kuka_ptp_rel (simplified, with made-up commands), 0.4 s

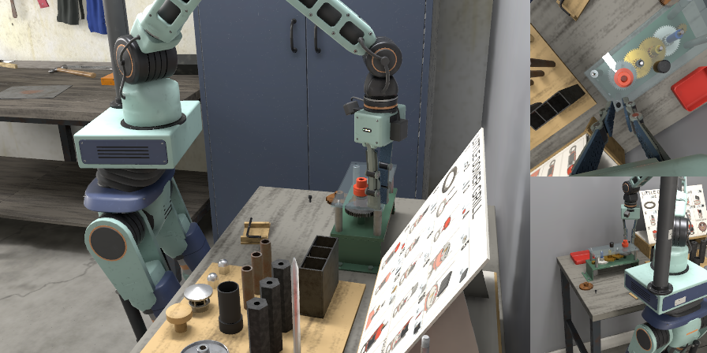R joints 42 46 34 95 -32 49 -142, 536 -161 157, 0 0 -100, 53 85 0, 20. Torso joints 417. Base. Camera 490 -1288 672, -15 91 -38, 99 14 -5

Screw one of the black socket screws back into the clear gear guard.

PTP_REL {A1 0.09, A2 -0.02, A3 0.02, A4 0.06, A5 0.03, A6 -0.07, A7 -0.40}
GRIP(0.0)
